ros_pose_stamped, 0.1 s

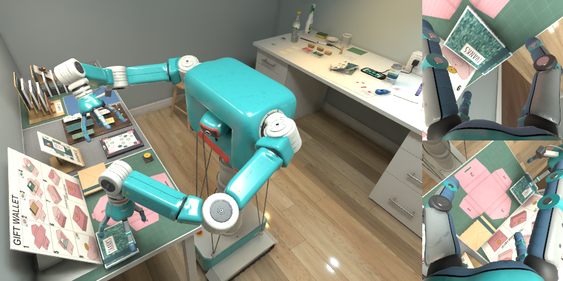R 475 -141 302, -16 51 -85, 99 8 -13, 119, tips 0 -66 124, 93 0 111, 0 66 125, -96 0 109. L 556 138 131, 14 1 -99, -99 6 -14, 117, tips 0 66 124, 93 0 112, 0 -64 125, -93 0 112. Base. Camera 587 665 881, -43 -62 -66, -82 57 0
right_pose: {position: {x: 0.4751, y: -0.1406, z: 0.3015}, orientation: {x: -0.664, y: -0.696, z: -0.134, w: 0.240}}
right_gripper: {position: 0.1187}
right_thumb: {thumb_x: 0.0000, thumb_y: -0.0665, thumb_z: 0.1244}
right_index: {index_x: 0.0930, index_y: 0.0000, index_z: 0.1114}
right_middle: {middle_x: 0.0000, middle_y: 0.0656, middle_z: 0.1250}
right_ring: {ring_x: -0.0956, ring_y: 0.0000, ring_z: 0.1089}
left_pose: {position: {x: 0.5565, y: 0.1375, z: 0.1309}, orientation: {x: -0.683, y: 0.727, z: -0.044, w: 0.054}}
left_gripper: {position: 0.1166}
left_thumb: {thumb_x: 0.0000, thumb_y: 0.0657, thumb_z: 0.1245}
left_index: {index_x: 0.0925, index_y: 0.0000, index_z: 0.1118}
left_middle: {middle_x: 0.0000, middle_y: -0.0643, middle_z: 0.1253}
left_ring: {ring_x: -0.0925, ring_y: 0.0000, ring_z: 0.1118}
base: {forward: 0.0000, left: 0.0000, turn_left: 0.000}

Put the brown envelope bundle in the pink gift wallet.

right_pose: {position: {x: 0.4984, y: -0.1653, z: 0.2614}, orientation: {x: -0.688, y: -0.694, z: -0.101, w: 0.185}}
right_gripper: {position: 0.1228}
right_thumb: {thumb_x: 0.0000, thumb_y: -0.0685, thumb_z: 0.1234}
right_index: {index_x: 0.0962, index_y: 0.0000, index_z: 0.1082}
right_middle: {middle_x: 0.0000, middle_y: 0.0685, middle_z: 0.1234}
right_ring: {ring_x: -0.0965, ring_y: 0.0000, ring_z: 0.1081}
left_pose: {position: {x: 0.5644, y: 0.1315, z: 0.1023}, orientation: {x: -0.682, y: 0.732, z: 0.000, w: 0.006}}
left_gripper: {position: 0.1227}
left_thumb: {thumb_x: 0.0000, thumb_y: 0.0681, thumb_z: 0.1234}
left_index: {index_x: 0.0956, index_y: 0.0000, index_z: 0.1090}
left_middle: {middle_x: 0.0000, middle_y: -0.0684, middle_z: 0.1233}
left_ring: {ring_x: -0.0956, ring_y: 0.0000, ring_z: 0.1090}
base: {forward: 0.0000, left: 0.0000, turn_left: 0.001}
